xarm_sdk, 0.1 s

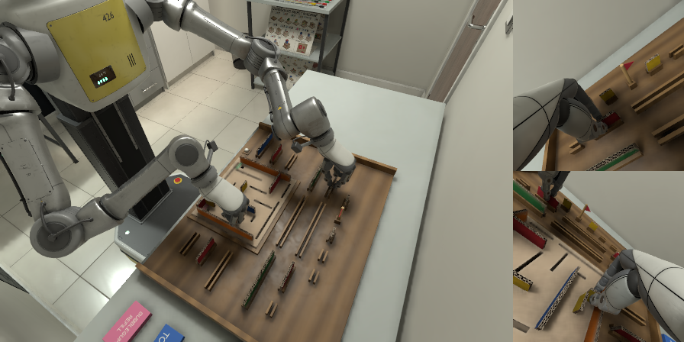R 603 -132 58, 0 -5 -100, 100 -1 0, 0, tips 17 41 134, 18 58 136, 7 48 68, -11 47 60. L 791 119 46, 0 0 -100, -100 0 0, 0, tips 17 -42 134, 18 -59 136, 7 -47 74, -11 -43 66. Base. Camera 865 -427 698, -35 55 -76, 86 50 -3
right.set_servo_cartesian([603.0, -131.8, 58.1, 179.8, 3.0, 89.6])
right.set_gripper_position(0)
right.move_thumb(17.0, 41.3, 134.0)
right.move_index(17.6, 57.7, 135.8)
right.move_middle(7.0, 48.5, 67.8)
right.move_ring(-11.1, 46.5, 60.3)
left.set_servo_cartesian([790.8, 119.2, 46.3, 180.0, -0.1, -89.8])
left.set_gripper_position(0)
left.move_thumb(17.2, -42.4, 133.8)
left.move_index(17.9, -58.9, 135.6)
left.move_middle(7.0, -46.9, 74.4)
left.move_ring(-11.0, -43.2, 66.2)
base.move(0.0, 0.0, 0.0)

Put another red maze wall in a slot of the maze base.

right.set_servo_cartesian([599.5, -134.6, 52.7, 176.5, 0.5, 89.5])
right.set_gripper_position(1)
right.move_thumb(17.8, 54.0, 129.7)
right.move_index(19.6, 45.7, 131.6)
right.move_middle(7.0, 47.9, 68.1)
right.move_ring(-11.0, 46.0, 60.6)
left.set_servo_cartesian([791.0, 118.7, 46.3, 180.0, -0.1, -89.8])
left.move_thumb(18.2, -53.4, 129.8)
left.move_index(19.9, -46.2, 130.8)
left.move_middle(7.0, -46.9, 71.5)
left.move_ring(-11.0, -44.2, 63.2)
base.move(0.0, 0.2, 0.0)
